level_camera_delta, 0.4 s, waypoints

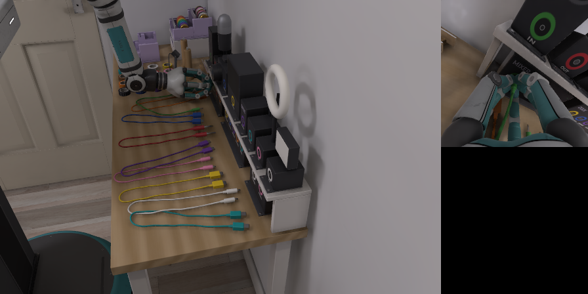R -59 627 1210, 95 21 22, 15 30 -94, 6, tips 0 -10 146, 10 -2 145, 6 9 146, -7 10 145, -11 -3 145. Base. Camera 682, -1 60 80, 100 2 0

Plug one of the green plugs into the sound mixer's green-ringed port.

R496500499499500502499t500500499i500500499m500500499r500500499l500500499 B501500500
